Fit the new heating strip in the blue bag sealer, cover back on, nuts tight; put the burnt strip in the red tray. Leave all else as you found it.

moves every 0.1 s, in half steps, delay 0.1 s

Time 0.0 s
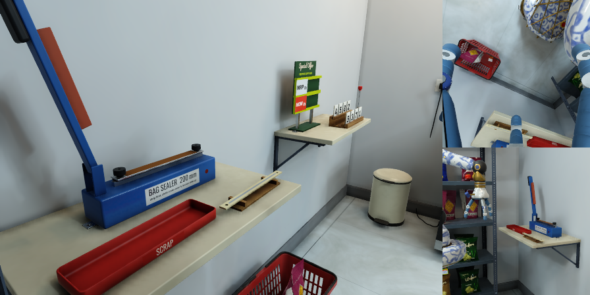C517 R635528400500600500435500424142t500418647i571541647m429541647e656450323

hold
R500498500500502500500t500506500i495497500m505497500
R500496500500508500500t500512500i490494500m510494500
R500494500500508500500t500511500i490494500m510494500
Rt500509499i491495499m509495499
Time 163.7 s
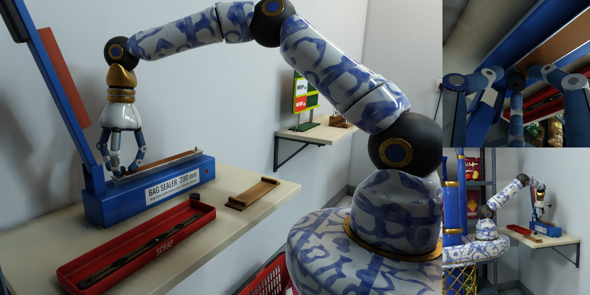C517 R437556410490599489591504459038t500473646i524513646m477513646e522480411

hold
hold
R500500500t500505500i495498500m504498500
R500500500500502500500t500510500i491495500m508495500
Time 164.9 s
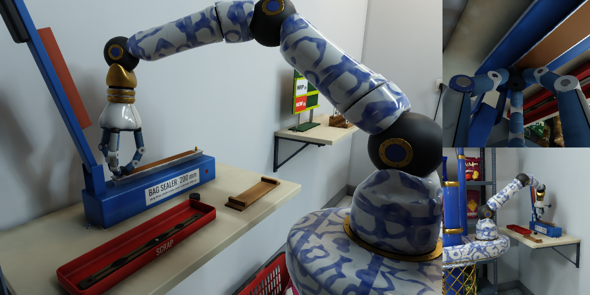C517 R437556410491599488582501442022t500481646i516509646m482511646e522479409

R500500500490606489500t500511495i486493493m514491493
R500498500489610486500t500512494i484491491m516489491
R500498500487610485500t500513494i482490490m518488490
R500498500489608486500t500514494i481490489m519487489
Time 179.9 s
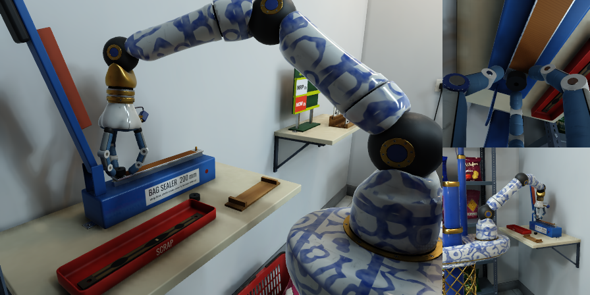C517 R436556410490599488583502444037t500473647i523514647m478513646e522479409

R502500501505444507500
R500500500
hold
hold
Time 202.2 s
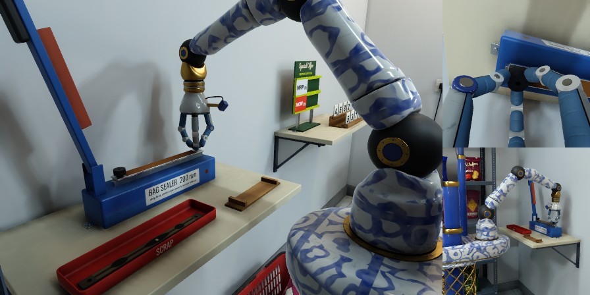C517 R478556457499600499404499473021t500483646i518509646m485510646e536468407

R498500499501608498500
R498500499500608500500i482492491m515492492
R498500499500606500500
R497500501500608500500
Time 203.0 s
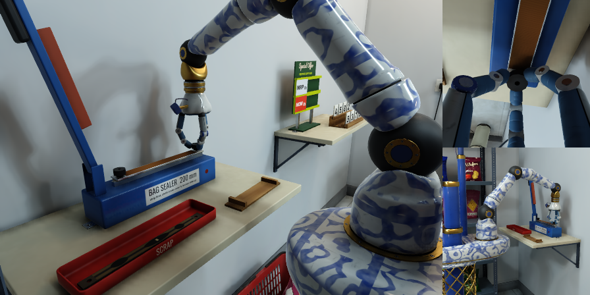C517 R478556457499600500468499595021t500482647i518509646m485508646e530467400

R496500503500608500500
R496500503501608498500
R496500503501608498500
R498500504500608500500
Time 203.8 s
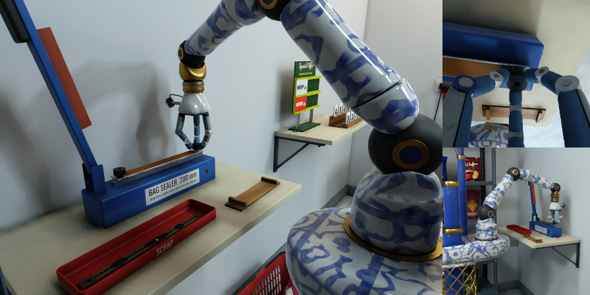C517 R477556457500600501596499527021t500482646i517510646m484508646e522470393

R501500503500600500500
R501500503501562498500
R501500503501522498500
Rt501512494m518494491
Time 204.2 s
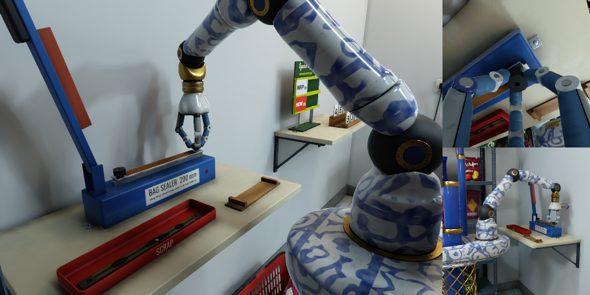C517 R477556457501600500595499469021t500483646i516510646m484509647e520471391

hold
Rt501509496i488493494m514495494
Rt500503499i496497498m505498498
Rt500499500i501500500m499500500
R501500503500496500500t500498500
R501500503500486500500t500498500i501501500m499501500
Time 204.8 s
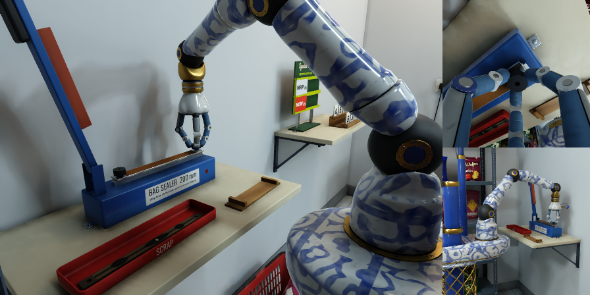C517 R477556457501600500595499470024t500481647i518511646m482509647e520471392

R502500501500448500500t500498500i502501500m499501500
R502500501500410500500t500494500i505503500m496504500
R502500501500394500500t500494500i506503500m495505499
R500500500499390502500t500495500i504502500
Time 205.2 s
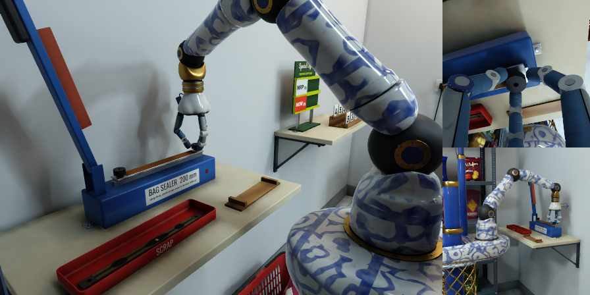C517 R477556457501600501597499526034t500476647i522513646m478512647e523470394

R500500500499390502500i501500500m498501500
R502500501500390500500
R500500500500390500500
R500498500499390502500m501500500
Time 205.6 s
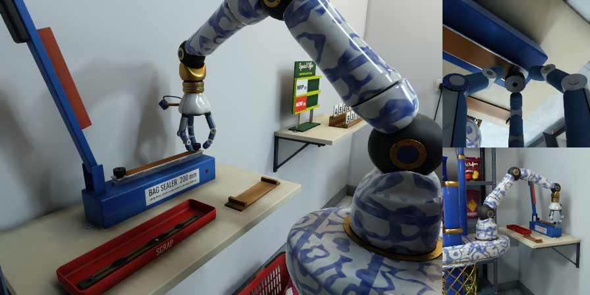C517 R477556457500600501546499589038t500474647i523513646m476513647e527468397

R502498501499388502500
R500500500500390500500
R500500500500390500500
R500500500500388500500
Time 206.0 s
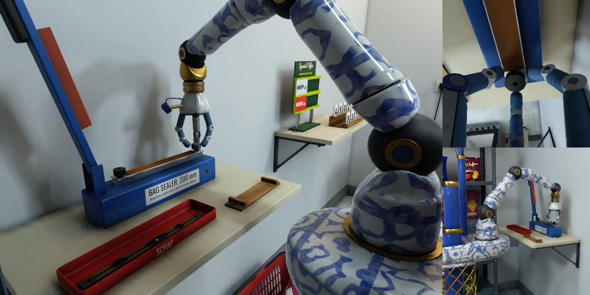C517 R477556457500600501465499594037t500474647i523513646m477514647e530467401

R502500501500390500500
R500498500500390500500
R500498500499390502500
R500500500497390501500e509502513
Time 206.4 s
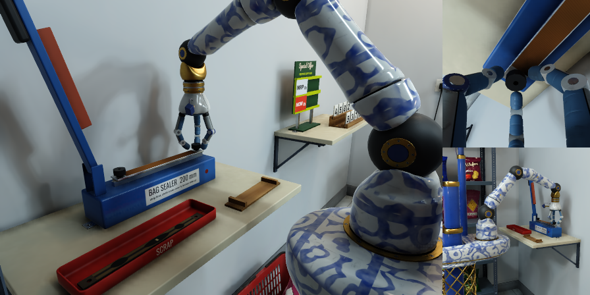C517 R477556457499600500407499537037t500474647i523513646m477514647e534467405

R502500501500390500500
R500500500500392500500
R500498500500390500500
R499500502500388500500
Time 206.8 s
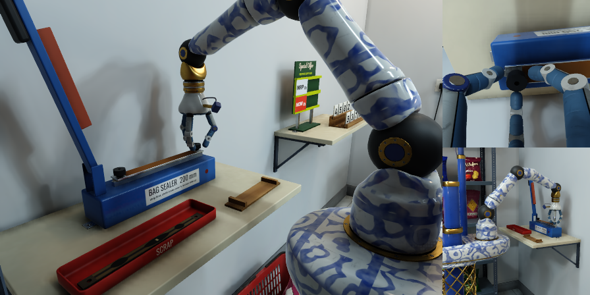C517 R477556457500600499410500456037t500474647i523513646m477514647e536468408

R502500501500390500500
R502500501500390500500
R501500498499390502500
R500500500499390502500
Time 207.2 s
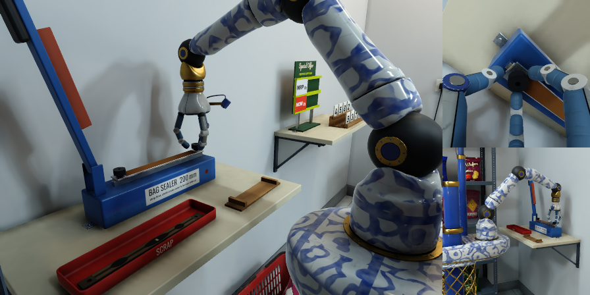C517 R477556457500600499472499404037t500474647i523513646m477514647e539469412

R500500500500388500500
R500500500500396500500
R500500500500436500500
hold
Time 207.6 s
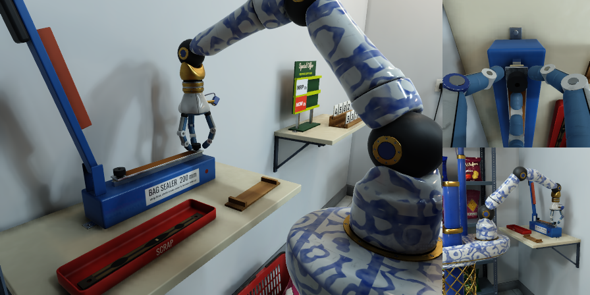C517 R477556457501600500539499408037t500474647i523513646m477514647e541470415

R500498500500496500500
hold
hold
R500500500500502500500t500503500i498499501m503498500
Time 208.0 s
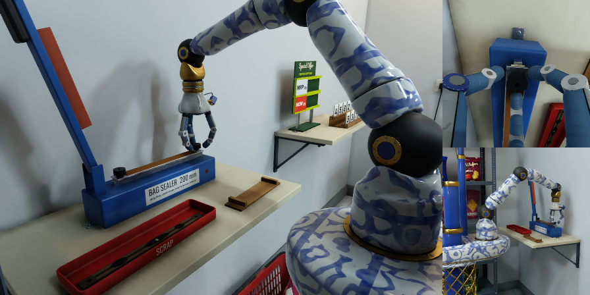C517 R477556457501600500541499409037t500474647i523513646m477514647e541470415

Rt500505500i494496501m508495500
R500500500500504500500t500505500i492495500m505497500
Rt500505500i495497500m505497500
Rt500505500i496498499m501499499
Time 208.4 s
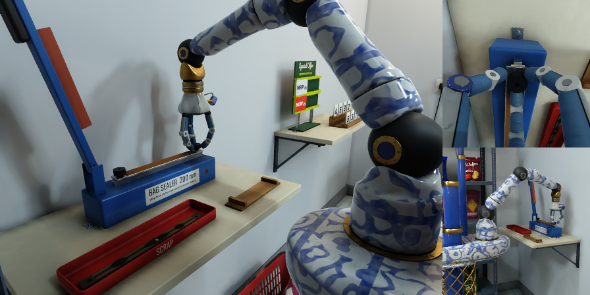C517 R477556457501600500539499408026t500479647i518510647m481511647e541470415

R500500500500502500500t500501500m503498499
R500500500500504500500t500504498i491495496m508495496
R500500500500512500500t500508496i486492493m514492493
R500500500500548500500i487493493
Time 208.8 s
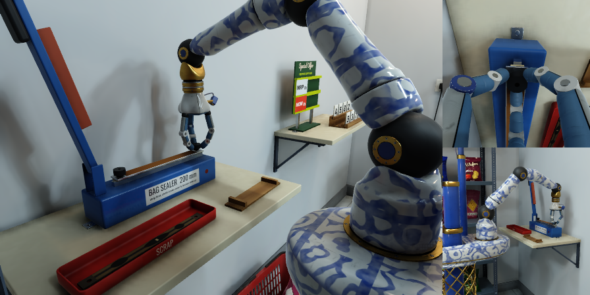C517 R477556457501600499531499405022t500482646i517508647m483510646e541470415

R500500500500588500500t500507497m512493494
R500498500502608501500i486495494m512492494
R500498500500610500500t500508496i484494492m513491493
R499498502500612500500t500510495i483494491m514490492
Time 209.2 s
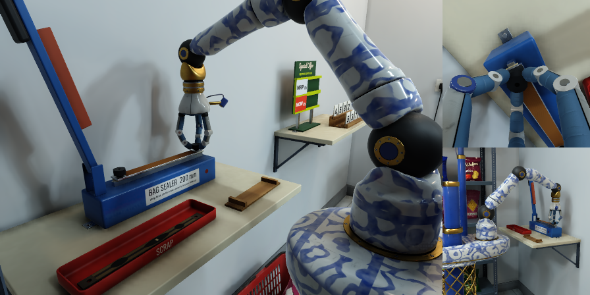C517 R477556457500600499464499407022t500482646i517508647m484510646e539468411

R499498502500612500500i482493491m515489492
R497498501501610498500i481493490
R497498501501610498500
R499498502500610500500i481494491
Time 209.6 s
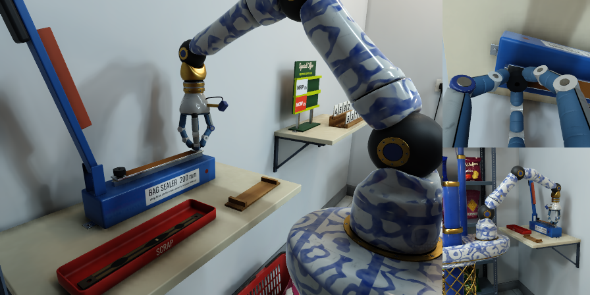C517 R477556457500600499407500464021t500481646i517507646m484510646e536468407

R499498502500610500500
R499498502500612500500
R499498502500612500500
R498498504501610498500
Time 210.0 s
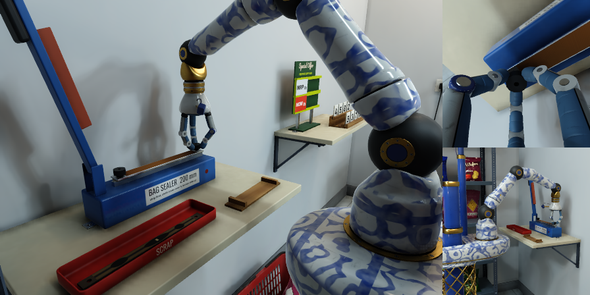C517 R477556457499600499411500545021t500481646i517507646m484509646e533467404

R498498504501608498500t500511495i481496491m513490492
R499498502503612499500
R501498503502612501500
R501498503500610500500
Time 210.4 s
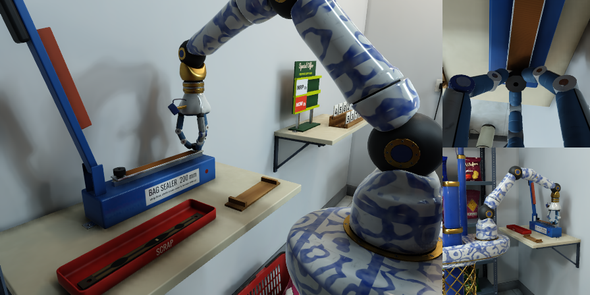C517 R477556457499600500473499596021t500481646i516507646m483508646e530467400

R501498503500610500500
R501498503501610498500
R501498503501610498500i483495492m516492492
R501498503500610500500
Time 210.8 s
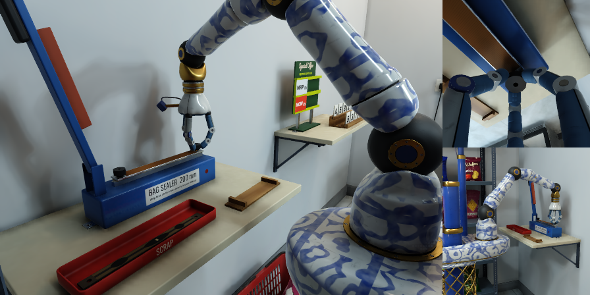C517 R477556457500600500553500585021t500481646i515508646m482508646e526468397

R502498501500610500500
R500498500501612498500
R500498500501612498500
R500498500500610500500
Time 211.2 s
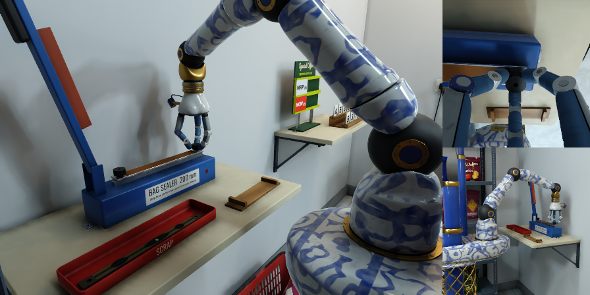C517 R477556457501600500598499518021t500481646i515508646m482508647e522470394

R500498500500602500500i484493491m517492491
R500498500501564498500
R500498500501524498500
Rt500509496i486495493m514492493
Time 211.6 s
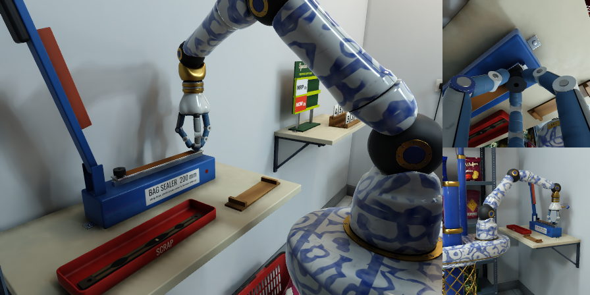C517 R477556457501600500595499469021t500481646i516508646m483509647e519471392

Rt500507497i488497494m512494494
hold
Ri488496494
Rt500504498i494498497m506496497
Rt500499500i500499500m500499500
R500498500500498500500i501500500m499500500
R500498500500496500500t500498500i501501500m499501500
